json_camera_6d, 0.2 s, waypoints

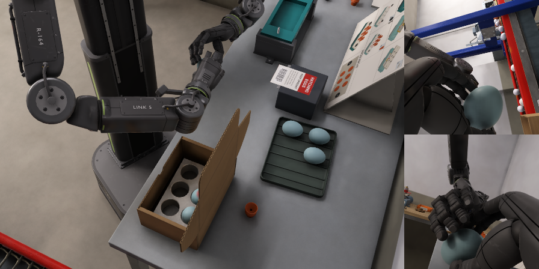R 8 -179 1134, 2 -27 96, 52 -82 -24, 37, tips 12 12 105, 20 62 106, 5 63 105, -8 34 49, -18 34 45. L 10 -187 1141, -14 96 -24, 94 21 28, 50, tips 13 -8 104, 18 -71 106, 3 -69 105, -10 -66 102, -23 -68 92. Base. Camera 989, 0 -58 -82
{"right": {"position": [0.008, -0.179, 1.134], "rotation": [-0.855, -0.503, -0.125, 0.518, -0.820, -0.243], "gripper": 0.037, "thumb": [0.012, 0.012, 0.105], "index": [0.020, 0.062, 0.106], "middle": [0.005, 0.063, 0.105], "ring": [-0.008, 0.034, 0.049], "little": [-0.018, 0.034, 0.045]}, "left": {"position": [0.010, -0.187, 1.141], "rotation": [-0.320, 0.189, 0.929, 0.938, 0.205, 0.281], "gripper": 0.050, "thumb": [0.013, -0.008, 0.104], "index": [0.018, -0.071, 0.106], "middle": [0.003, -0.069, 0.105], "ring": [-0.010, -0.066, 0.102], "little": [-0.023, -0.068, 0.092]}, "base": [0.000, 0.000, 0.000]}

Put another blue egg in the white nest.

{"right": {"position": [0.009, -0.179, 1.133], "rotation": [-0.855, -0.503, -0.126, 0.518, -0.820, -0.243], "gripper": 0.022, "thumb": [0.012, 0.017, 0.105], "index": [0.019, 0.061, 0.106], "middle": [0.005, 0.061, 0.105], "ring": [-0.008, 0.035, 0.050], "little": [-0.018, 0.034, 0.046]}, "left": {"position": [0.010, -0.187, 1.141], "rotation": [-0.324, 0.185, 0.928, 0.937, 0.202, 0.287], "gripper": 0.053, "thumb": [0.013, -0.006, 0.104], "index": [0.018, -0.072, 0.106], "middle": [0.003, -0.072, 0.105], "ring": [-0.010, -0.072, 0.102], "little": [-0.023, -0.074, 0.092]}, "base": [0.000, 0.000, -0.001]}
